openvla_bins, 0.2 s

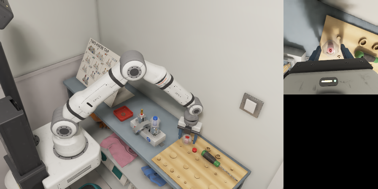R 235 229 1310, -3 79 61, 90 28 -32, 66. Base. Camera 1873, 2 -79 -62

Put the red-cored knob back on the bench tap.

128 128 128 128 128 128 61 128 128 128
